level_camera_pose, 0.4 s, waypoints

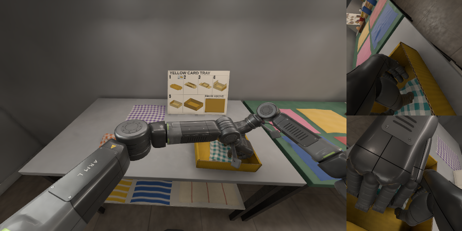R 288 483 375, 0 100 0, -100 0 6, 29, tips 15 25 124, 21 69 125, 4 69 125, -12 70 121, -27 71 109. L 284 480 302, 1 97 23, -100 0 7, 29, tips 15 -25 124, 21 -69 125, 4 -69 125, -12 -69 122, -27 -71 110. Base. Head 2 34. Camera 1356, 0 62 78, 100 1 0
R572621344500600500400500506029t500500500i500500500m500500500r500500500l500500500 L571620326501597523400500507029t500500500i500500500m500500500r500500500l500500500 B500500500 E500500

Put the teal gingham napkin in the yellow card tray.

R572615344m499500500 L566606326501598521400500508030m499499501r500500501 E499500
